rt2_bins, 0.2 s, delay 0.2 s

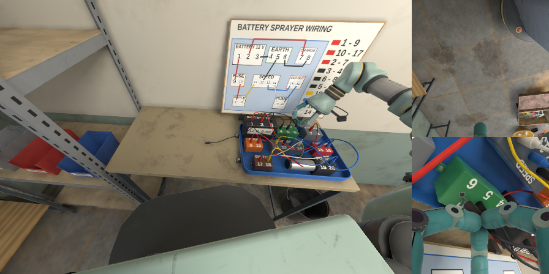R 465 -494 94, 0 43 -90, 0 90 43, 1, tips 0 -8 131, 9 4 133, -8 3 133. L 220 382 326, 0 0 -100, 0 -100 0, 142, tips 0 82 147, 71 -41 147, -71 -41 147. Base. Head -10 50. Camera 100 -14 531, 63 -11 -77, -17 -99 0

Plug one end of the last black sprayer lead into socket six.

0 128 128 125 128 128 128 255 128 128 128 128 128 128 128 128 128 128 128 128 128 128 128 0 128 128 128 128 128 128 128 128 128 128 128 128 128 128
